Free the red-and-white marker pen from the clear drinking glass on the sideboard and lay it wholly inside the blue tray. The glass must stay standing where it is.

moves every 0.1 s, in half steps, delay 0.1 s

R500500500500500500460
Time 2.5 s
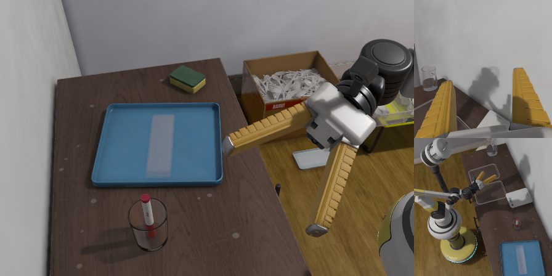C545 R518599326433511426428466560111e665555378

R496502505501502498460
R494504513501502496460
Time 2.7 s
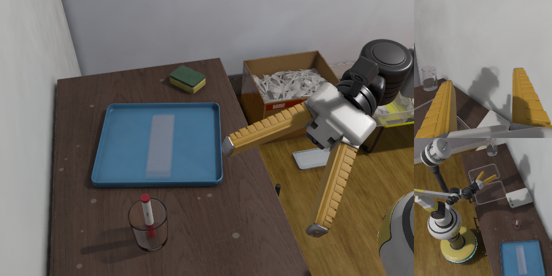C545 R518599327433511427428466561111e665555378

R488512526502506492500
R480520540504510487460
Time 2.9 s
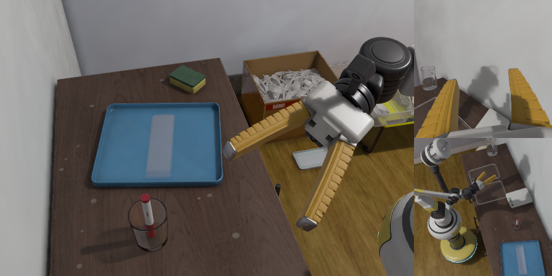C545 R517600329432513428428467562073e664555377

R471530554506514479477
R466540567507516475500
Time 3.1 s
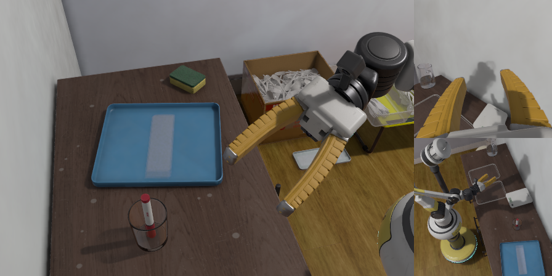C545 R513604337429522433429472565063e663555376

R461548576509520471500
R458552577509522469500
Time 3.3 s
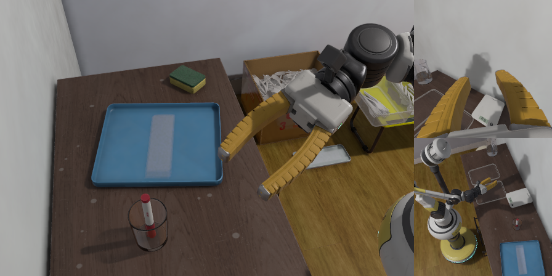C545 R509609345428531438431478569051e660554375

R460558578510522467500
R460562578510522467500
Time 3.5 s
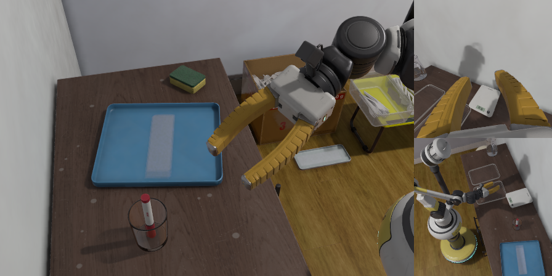C545 R505615353427540444434483574051e655552374

R459564575512522468500
R459564574511522470500
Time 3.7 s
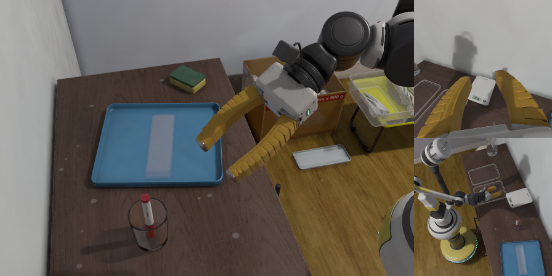C545 R502621359428548450437487577051e649551374

R463564570511522470500
R463568570510522467500
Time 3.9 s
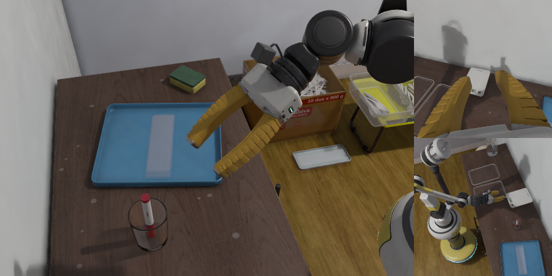C545 R497629368431559458444492582051e643550375

R461570568510522467500
R462572566512522468500
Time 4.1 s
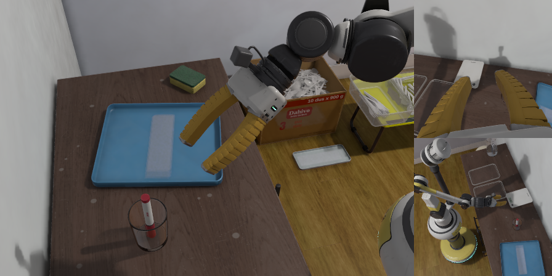C545 R493635374434566463448495585051e635550377

R462574564512522468500
R463574560512522468500
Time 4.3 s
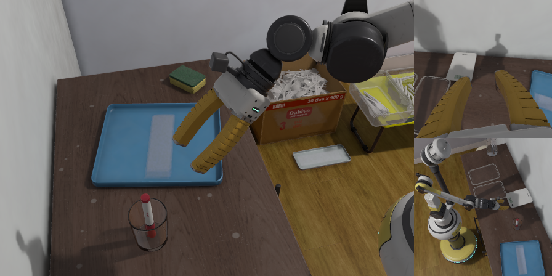C545 R490642380440574471454497589051e626550379

R463576556510522467500
R462578549509522469500
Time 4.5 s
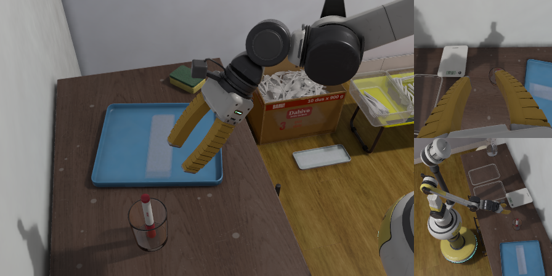C545 R484653388449583479463500593051e616552381

R466572538510518474500
R472562523509514478500
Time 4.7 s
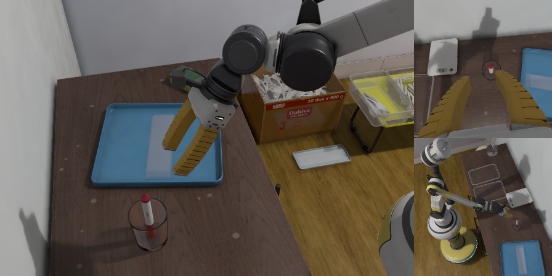C545 R482659391453587484467500595051e607554383

R482544511505512483500
R488528505503508488500
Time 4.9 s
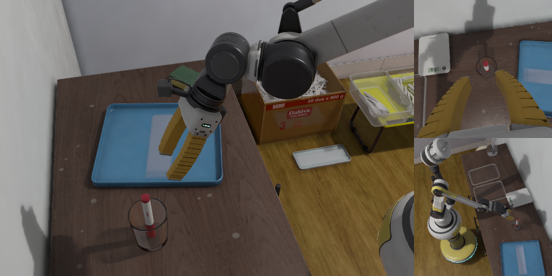C545 R479664393459590487472501596051e601557383

R496514501
R498506499
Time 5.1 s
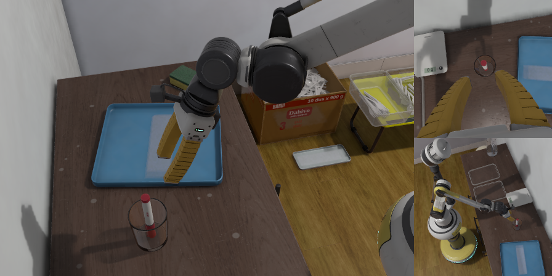C545 R479666393461591489473501596051e599557383

hold
hold
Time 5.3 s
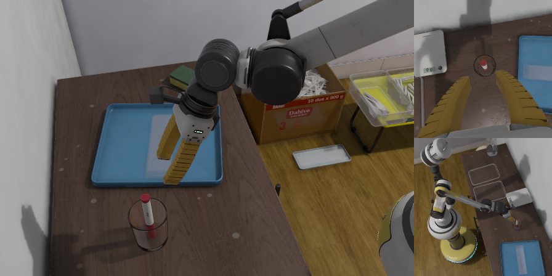C545 R479666393461591489473500596051e598558383

R500502500
R494510498
R486520498
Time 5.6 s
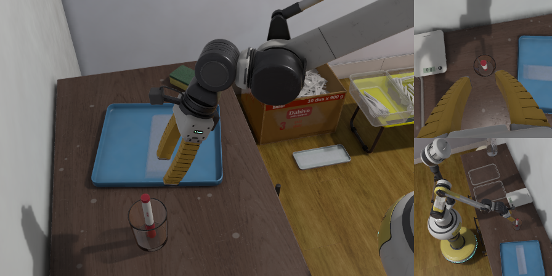C545 R478667393461591489473500596051e598558383

R475540495
R465558492
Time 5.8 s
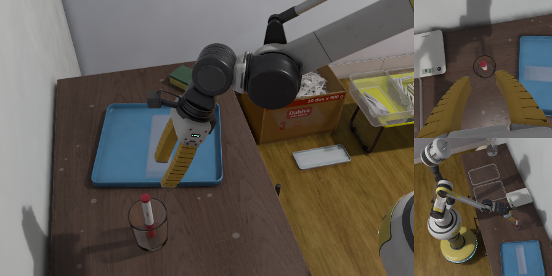C545 R475672392461591489473500596051e594560384

R459572490
R459578490
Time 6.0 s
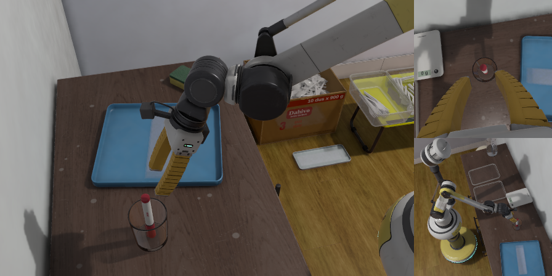C545 R470681391461591489473500596051e587563384

R464572489
R471560491
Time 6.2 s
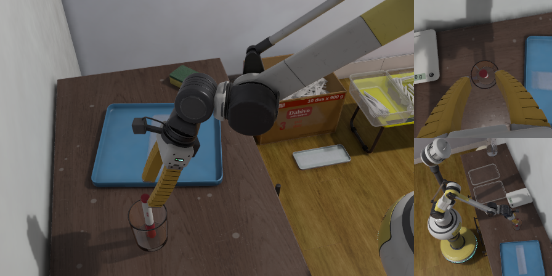C545 R467686390461591489473500596051e580568385

R481544494
R488528497
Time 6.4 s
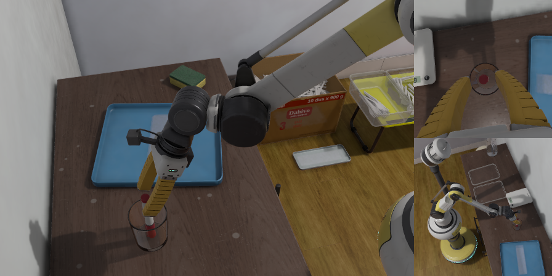C545 R465692389461591489473500596051e576571385

R494512498
R498504499
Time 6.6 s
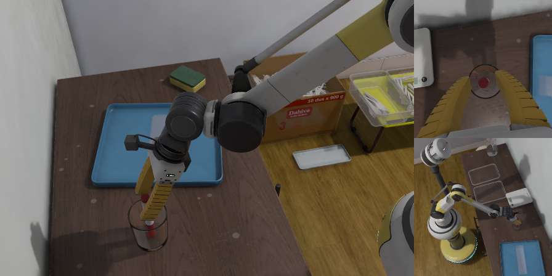C545 R464693389461591489473500596051e574572385

hold
hold
R500500500500500500460
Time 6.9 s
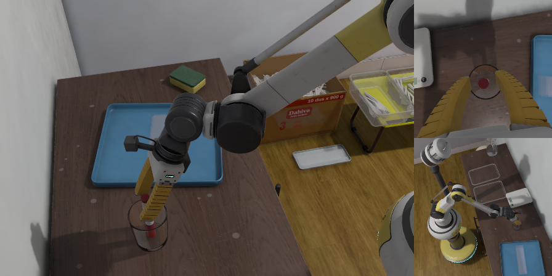C545 R464693389461591489473500596051e574572385

R500500500500500500460
R500500500500500500460
hold
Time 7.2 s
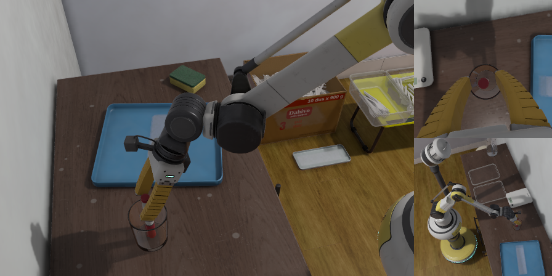C545 R464693389461591489473500596025e574572385

R500500500500500500473
hold
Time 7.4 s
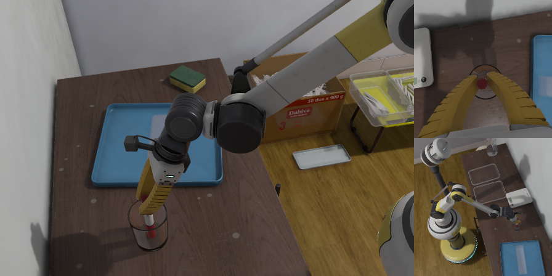C545 R464693389461591489473500596017e574572385

R500498500
R500488500
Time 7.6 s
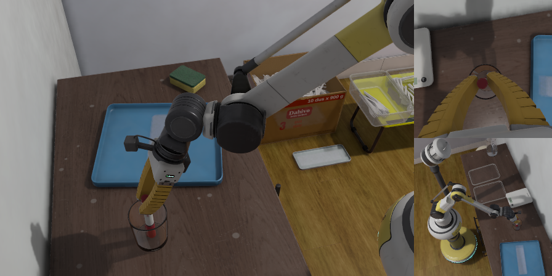C545 R464693389461591489473500596016e574572385

R500472500500500500494
R500446500
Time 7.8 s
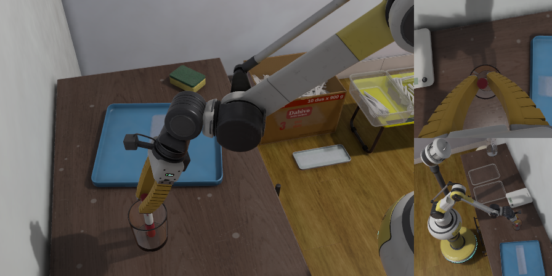C545 R464690389461591489473500596016e576571385

R500422500
R501404504
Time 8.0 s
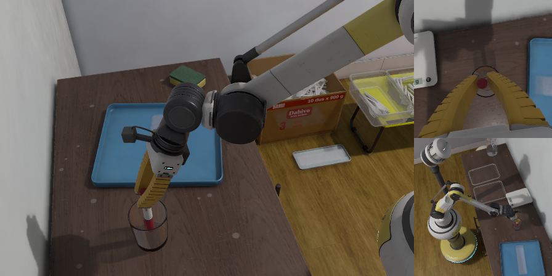C545 R464682389461591489473501596016e580568384

R500400513
R500412542499500504500
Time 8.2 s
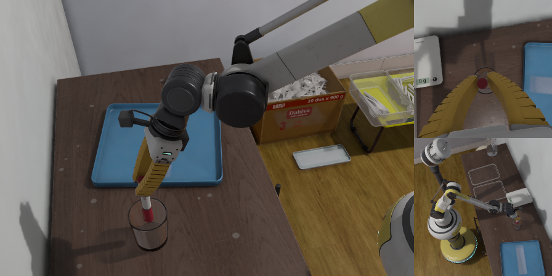C545 R464672390461592489473500596016e585564384

R500436571497500510500
R499472594495500517500
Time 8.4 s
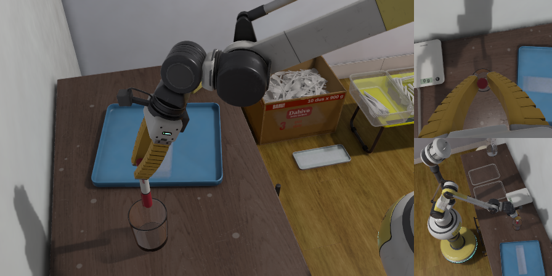C545 R464664397459590488473501596016e589562386

R500506600495500524500
R500534600495498525500
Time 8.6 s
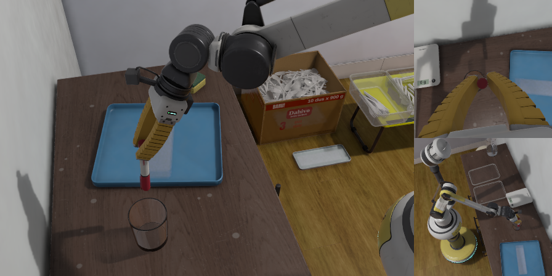C545 R464664408452586486473501596016e590562390

R499552596495498525500
R499564587493500525500
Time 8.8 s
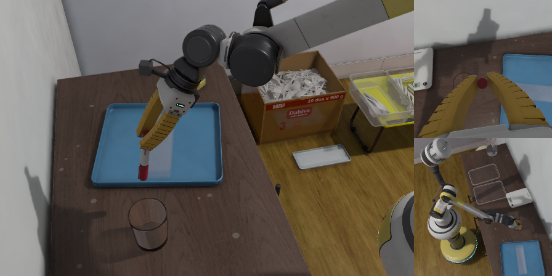C545 R464670418444581483472500596016e588565395

R500572577494500521500
R502572565495500515500
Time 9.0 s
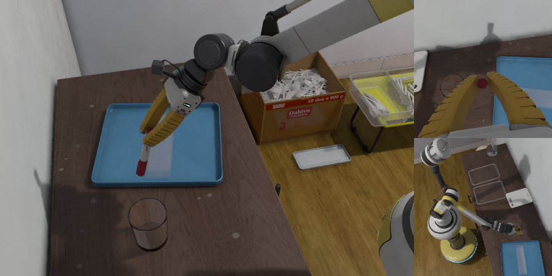C545 R464679428436574481471500596016e584569401

R502568551499500510500
R500552534
